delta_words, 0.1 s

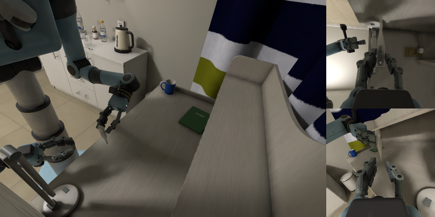R -287 500 338, 92 0 39, 38 24 -89, 24. L -175 453 389, -31 46 -83, 94 1 -35, 22. Camera 644, 8 63 77, 99 -12 0

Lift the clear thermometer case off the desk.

R right 0 L left 16 up 8 near 13 tipnear 2 ccw 1 tipleft 10 close 22
